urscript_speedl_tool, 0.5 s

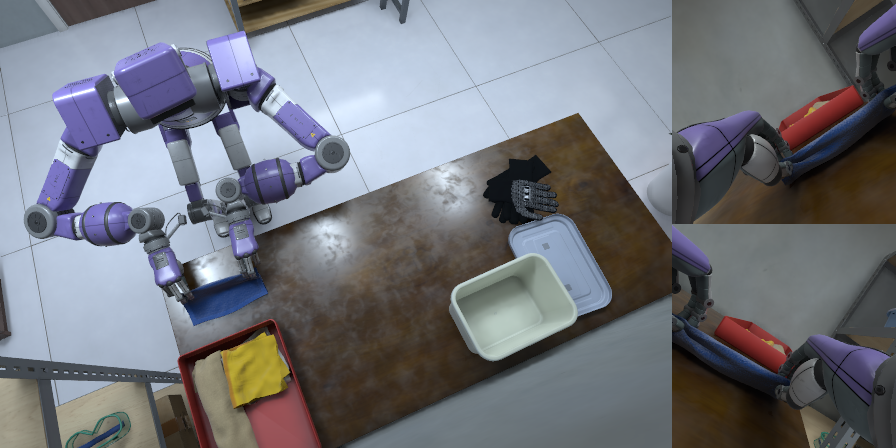R -401 1157 236, 25 81 -52, 31 -58 -75, 2, tips 16 43 122, 24 60 125, 6 59 125, -10 43 56. L -239 1157 299, 16 81 -56, -28 58 76, 2, tips 17 -42 122, 23 -59 125, 6 -59 124, -11 -43 56. Base. Camera 1200, 0 94 35, 100 0 0

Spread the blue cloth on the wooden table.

speedl(in_tool([0.003, -0.046, 0.002, 0.12, 0.01, 0.01]), a=5) # right
rq_move(255) # right
set_thumb([-0.001, 0.002, -0.001]) # right
set_index([0.000, 0.000, 0.000]) # right
set_middle([0.000, 0.000, 0.000]) # right
set_ring([0.000, 0.000, 0.000]) # right
speedl(in_tool([-0.001, 0.044, 0.002, -0.13, -0.01, 0.00]), a=5) # left
rq_move(255) # left
set_thumb([0.000, 0.000, 0.000]) # left
set_index([0.000, 0.000, 0.000]) # left
set_middle([0.000, 0.000, 0.000]) # left
set_ring([0.000, 0.000, 0.000]) # left
set_base([0.000, 0.000, 0.000])
